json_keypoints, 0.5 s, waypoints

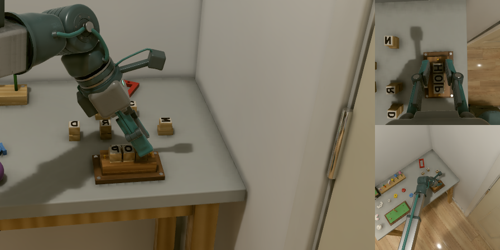R 728 525 59, 50 0 -86, 0 -100 0, 30. Camera 587 -300 605, 22 82 -52, 97 -21 7
{"arm": {"points": [668.1, 525.4, 162.4, 728.4, 550.2, 58.6, 728.4, 500.3, 58.6]}}

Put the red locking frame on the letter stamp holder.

{"arm": {"points": [678.5, 608.4, 189.0, 707.9, 667.7, 80.5, 744.1, 592.0, 81.4]}}
